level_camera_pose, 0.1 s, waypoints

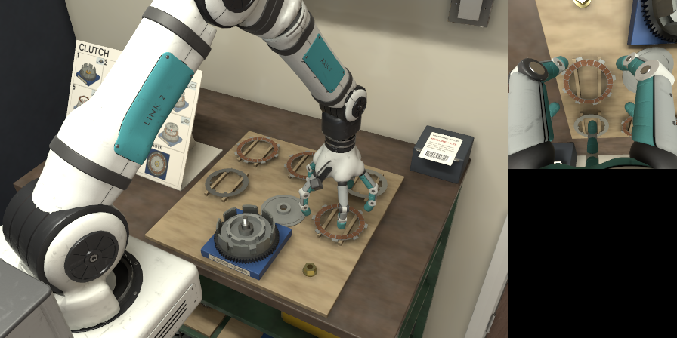R 134 758 823, -1 100 0, -5 0 100, 119, tips 0 -67 147, 64 -21 147, 40 55 147, -40 55 147, -65 -21 147. Base. Camera 845, -3 63 78, 100 5 0
R534689456499600500495500600119t500500500i500500500m500500500r500500500l500500500 B500500500

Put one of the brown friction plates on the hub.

R537696456500600500489500599119
